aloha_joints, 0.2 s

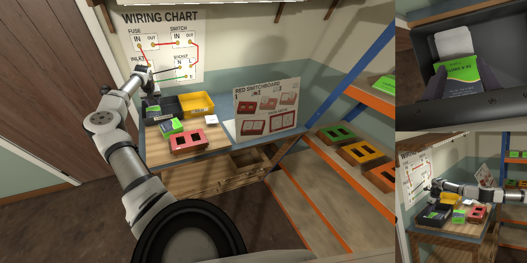R joints -42 97 96 54 87 73 -23, 955 181 117, 29 5 -95, 17 -99 0, 50. Torso joints 660. Base. Camera 249 -9 600, 67 -8 -74, -12 -99 0
[-0.728, 1.695, 1.682, 0.948, 1.519, 1.274, -0.399, 0.46, 0.660, 0.000, 0.000, 0.000]

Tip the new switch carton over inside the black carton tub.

[-0.529, 1.674, 1.683, 0.572, 1.458, 1.426, -0.220, 0.23, 0.660, 0.000, 0.000, 0.000]
